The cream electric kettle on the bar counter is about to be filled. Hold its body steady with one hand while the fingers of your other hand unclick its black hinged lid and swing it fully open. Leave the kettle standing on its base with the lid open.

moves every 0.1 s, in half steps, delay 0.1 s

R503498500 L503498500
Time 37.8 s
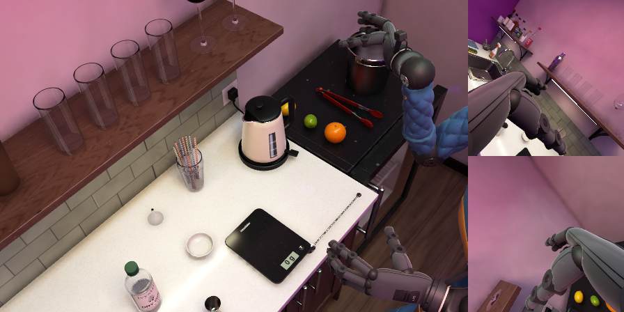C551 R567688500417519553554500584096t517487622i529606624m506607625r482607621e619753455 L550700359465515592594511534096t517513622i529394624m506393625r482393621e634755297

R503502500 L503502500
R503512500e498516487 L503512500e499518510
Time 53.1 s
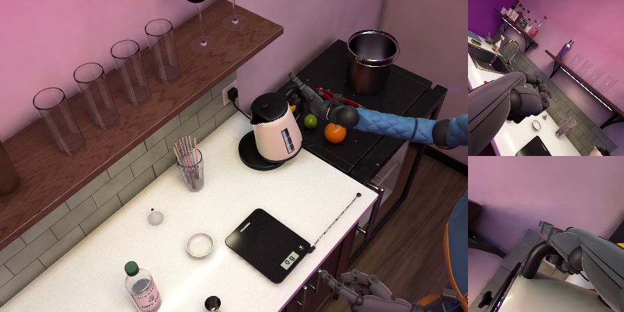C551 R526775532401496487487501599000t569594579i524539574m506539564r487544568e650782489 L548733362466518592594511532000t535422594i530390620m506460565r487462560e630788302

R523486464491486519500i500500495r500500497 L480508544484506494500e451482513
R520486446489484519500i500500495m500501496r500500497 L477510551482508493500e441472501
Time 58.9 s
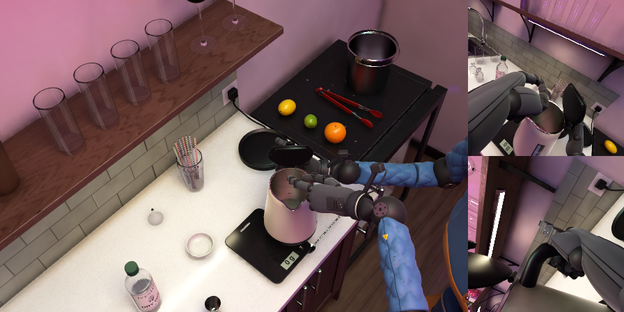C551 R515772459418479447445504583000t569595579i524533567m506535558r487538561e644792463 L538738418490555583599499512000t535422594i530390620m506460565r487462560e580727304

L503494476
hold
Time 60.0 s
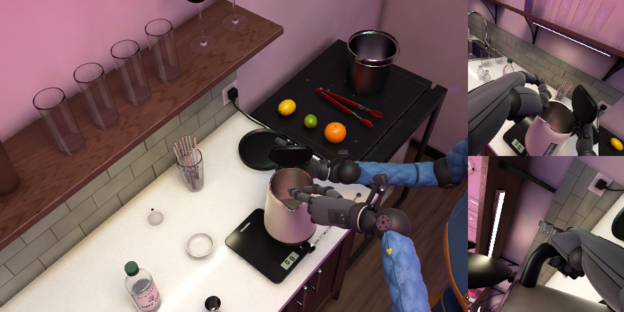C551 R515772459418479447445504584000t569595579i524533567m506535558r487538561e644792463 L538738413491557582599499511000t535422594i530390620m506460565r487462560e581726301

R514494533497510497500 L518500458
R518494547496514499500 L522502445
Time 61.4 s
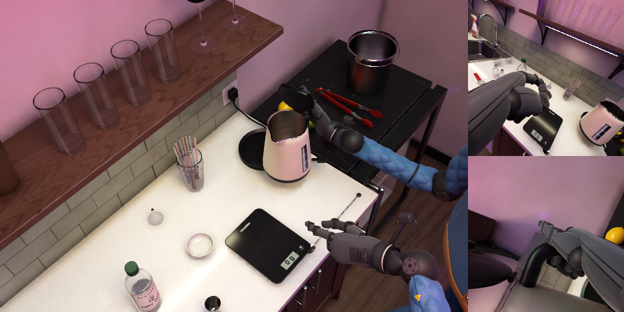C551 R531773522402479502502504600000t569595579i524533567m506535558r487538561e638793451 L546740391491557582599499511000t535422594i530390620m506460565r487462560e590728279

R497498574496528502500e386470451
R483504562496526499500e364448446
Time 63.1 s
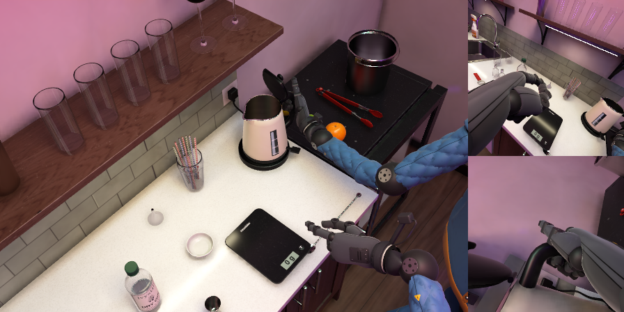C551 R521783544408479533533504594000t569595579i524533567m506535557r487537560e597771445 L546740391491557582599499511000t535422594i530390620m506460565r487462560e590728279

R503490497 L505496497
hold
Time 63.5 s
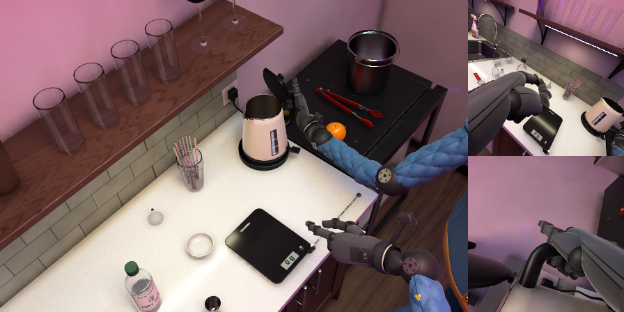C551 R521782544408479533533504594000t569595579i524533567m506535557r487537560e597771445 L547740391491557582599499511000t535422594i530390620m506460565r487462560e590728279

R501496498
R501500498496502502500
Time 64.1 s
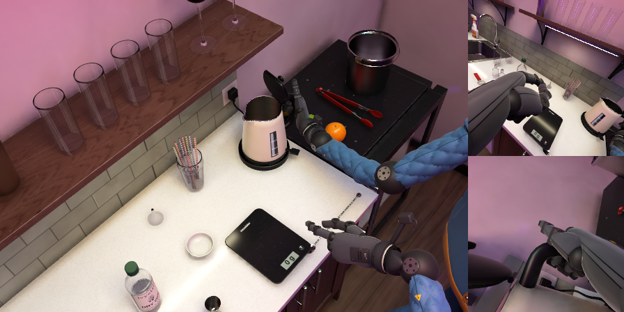C551 R521785544408478534534504594000t569595579i524533567m506535557r487537560e596771446 L547740391491557582599499511000t535422594i530390620m506460565r487462560e590728279

R503504500
R503504497
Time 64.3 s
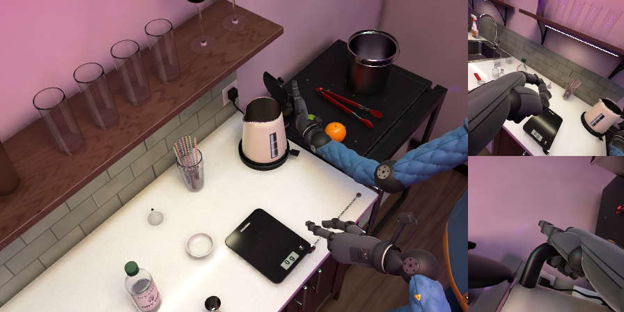C551 R521786544409478534534504594000t569595579i524533567m506535557r487537560e596771447 L547740391491557582599499511000t535422594i530390620m506460565r487462560e590728279

hold
R501504496 L501498498
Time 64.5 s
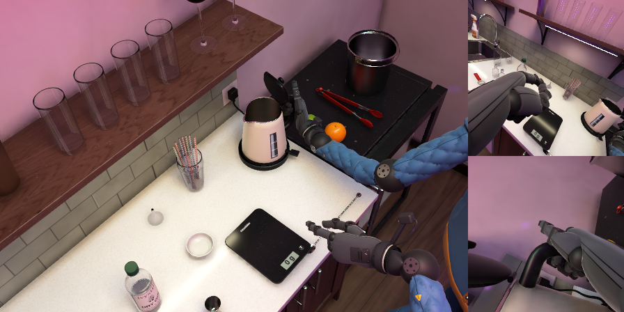C551 R521786544409478534534504594000t569595579i524533567m506535557r487537560e596770447 L547740391491556582599499511000t535422594i530390620m506460565r487462560e590728279

hold
hold
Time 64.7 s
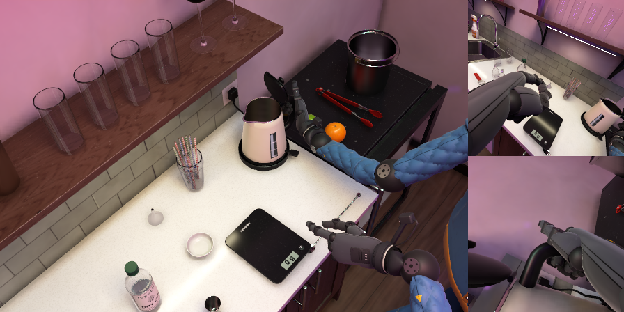C551 R521786544408478534534504594000t569595579i524533567m506535557r487537560e596770447 L547740391491556582599499511000t535422594i530390620m506460565r487462560e590728279

hold
R503506497500500500500i500502499m500501502r500501501
Ri501512518m500507525r500507522
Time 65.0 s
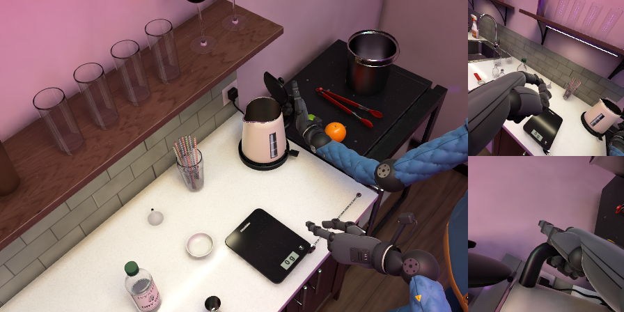C551 R521786544408478534534504594000t569595579i524533567m506535557r487537560e596770448 L547740391491556582599499511000t535422594i530390620m506460565r487462560e590728279

Rt498500501i502535534m500528545r498527537
Ri503543531m500546544r497539538
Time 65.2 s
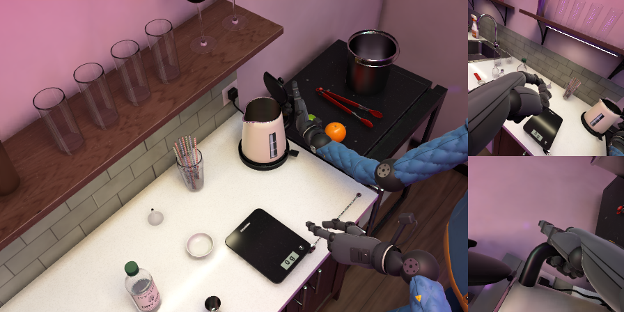C551 R521787544408478533534503594000t568595579i524538578m506537573r487540574e596771447 L547740391491556582599499511000t535422594i530390620m506460565r487462560e590728279

Ri503540518m500542527r497535523
Ri502519506m500522509r499517508
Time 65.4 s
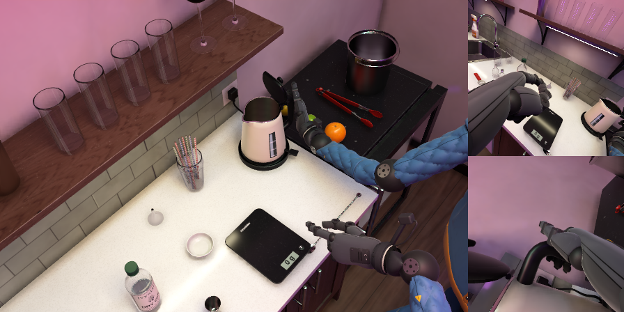C551 R521788544408478534534504594000t567595580i526569602m506568606r485567602e596771448 L547740391491556582599499511000t535422594i530390620m506460565r487462560e590728279

Rm500510503r499507502
Rm500504501r500502500
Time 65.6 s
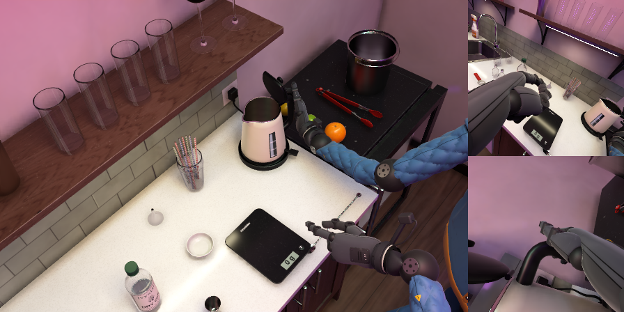C551 R521788544408478534534504594000t567595580i527582605m506581610r484577605e596771448 L547740391491556582599499511000t535422594i530390620m506460565r487462560e590728279

R513498498i500499500
R531498495
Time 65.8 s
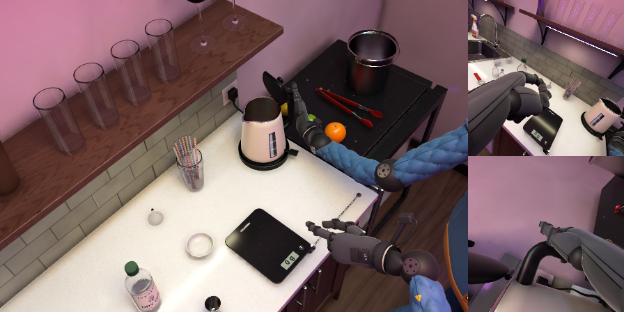C551 R522788544408478534534504594000t567595580i527581605m506584611r484579606e597771447 L547740391491556582599499511000t535422594i530390620m506460565r487462560e590728279

R550496491500500497500e534534466
R565494483498500493500e553546454
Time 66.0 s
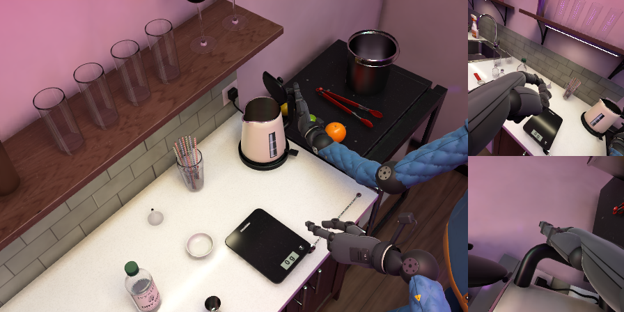C551 R525788543408479534534504594000t567595580i527581605m506584611r484579606e600775443 L547740391491557582599499511000t535422594i530390620m506460565r487462560e590728279

R573490476496498486500
R573480476494498482500
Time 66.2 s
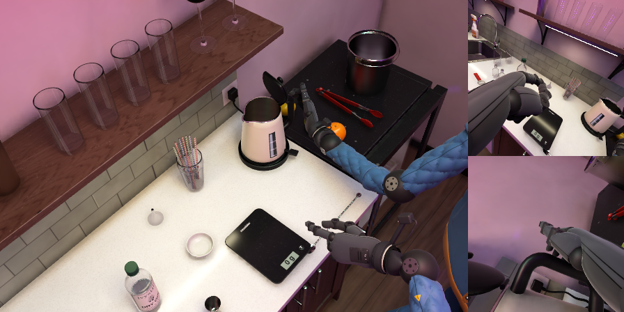C551 R533788541407483534534504594000t567595580i527581605m506584611r484579606e609781438 L547740391491556582599499511000t535422594i530390620m506460565r487462560e590728279

R569474478493500481500
R560466480493500481500
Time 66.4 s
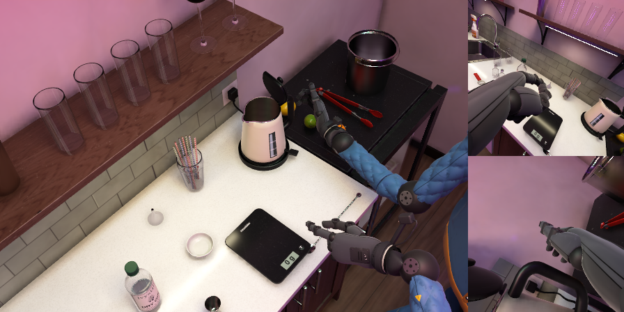C551 R540786539406491534533504594000t567595580i527581605m506584611r484579606e623789437 L547740391491556582599499511000t535422594i530390620m506460565r487462560e590728279

R551464481493500478500e640544568
R541468483493500478500e613522574
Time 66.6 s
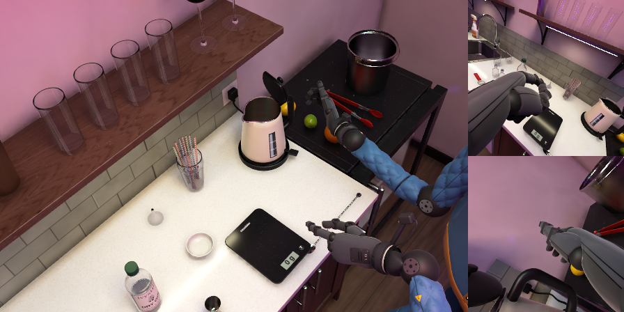C551 R547783537406499534534504594000t567595580i527581605m506584611r484579605e639794445 L547740391491556582599499511000t535422594i530390620m506460565r487462560e590728279

R534472485493498481500e584506568
R527474487495498485500e564498561
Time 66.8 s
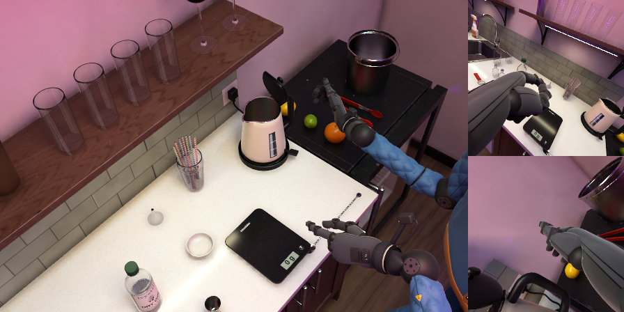C551 R551780535406508534534504594000t567595580i527581605m506584611r484579605e648795452 L547740391491556582599499511000t535422594i530390620m506460565r487462560e590728279

R523478488495498488500e549496550
R515486495498498493500e525496529
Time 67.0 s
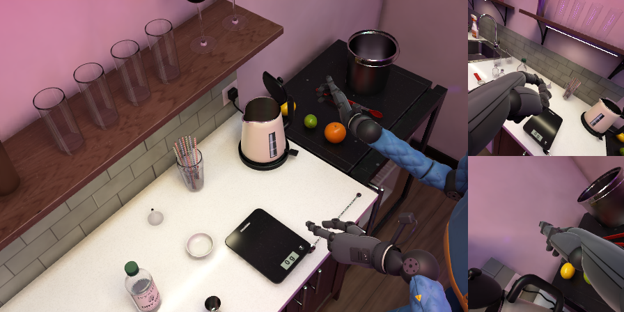C551 R554778534407514533534504594000t567595580i527581605m506584611r484579605e654794458 L547740391491556582599499511000t535422594i530390620m506460565r487462560e590728279

Re506498511
hold
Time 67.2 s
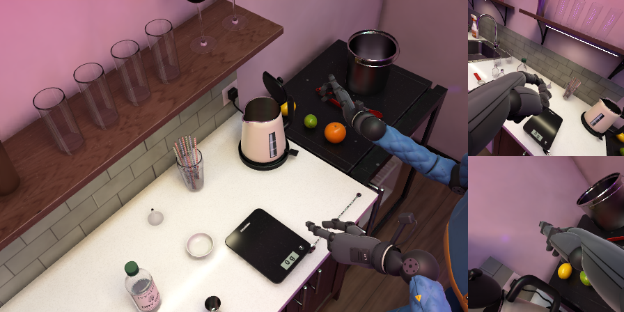C551 R555777534407516533534504594000t567595580i527581605m506584611r484579605e655794459 L547740391491556582599499511000t535422594i530390620m506460565r487462560e590728279

R501498498
hold
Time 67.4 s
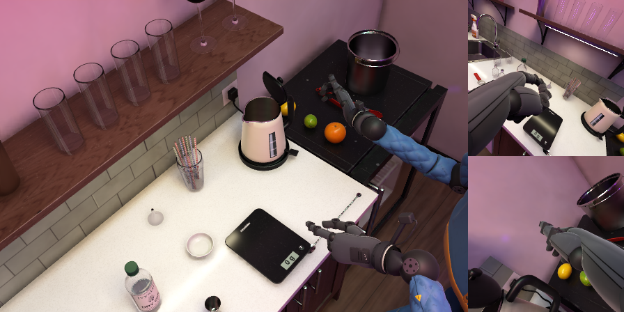C551 R555777534407516533533504594000t567595580i527581605m506584611r484579605e655794459 L547740391491556582599499511000t535422594i530390620m506460565r487462560e590728279

hold
hold
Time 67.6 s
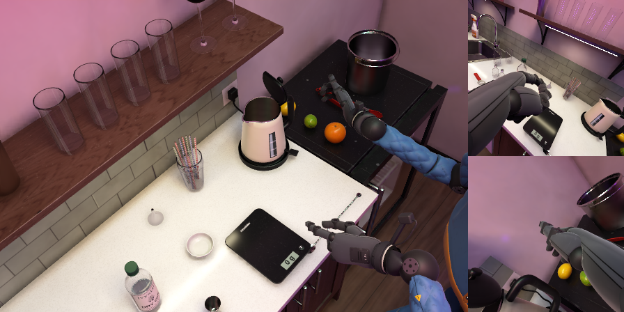C551 R555777534407516533533504594000t567595580i527581605m506584611r484579605e655794459 L547740391491556582599499511000t535422594i530390620m506460565r487462560e590728279

hold
hold
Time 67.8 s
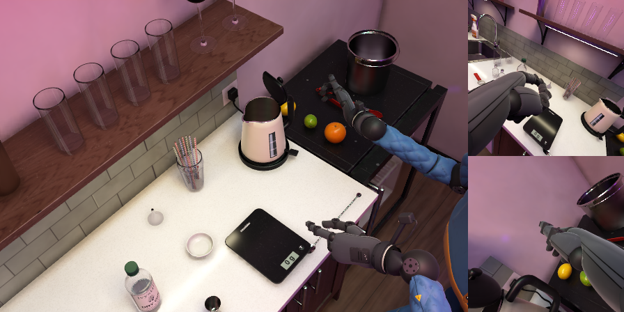C551 R555777534407516533533504594000t567595580i527581605m506584611r484579605e655794459 L547740391491556582599499511000t535422594i530390620m506460565r487462560e590728279

hold
hold
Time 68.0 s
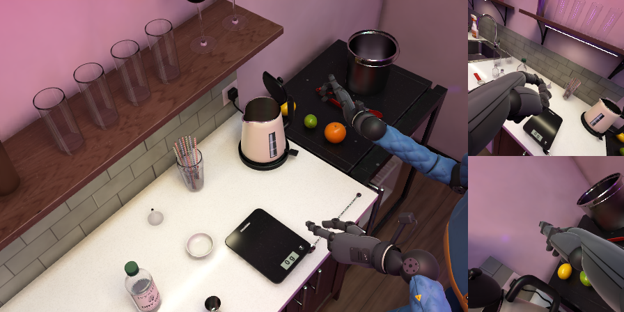C551 R555777534407516533533504594000t567595580i527581605m506584611r484579605e655794459 L547740391491556582599499511000t535422594i530390620m506460565r487462560e590728279

done
